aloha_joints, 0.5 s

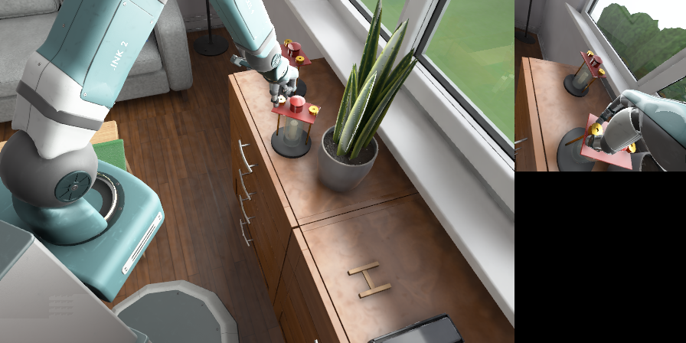R joints 19 40 110 -7 0, 619 -168 161, -2 0 -100, 95 -32 -2, 13, tips 16 27 125, 15 66 125, 7 44 70. Torso joints 763. Base. Camera -91 -354 810, 56 19 -80, 37 -93 3
[0.326, 0.692, 1.923, -0.118, 0.000, 0.13, 0.016, 0.027, 0.125, 0.015, 0.066, 0.125, 0.007, 0.044, 0.070, 0.763, 0.000, 0.000, 0.000]

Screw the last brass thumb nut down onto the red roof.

[0.328, 0.692, 1.922, -0.117, 0.000, 0.06, -0.001, 0.033, 0.125, 0.031, 0.061, 0.125, 0.007, 0.044, 0.069, 0.763, 0.000, 0.000, 0.000]
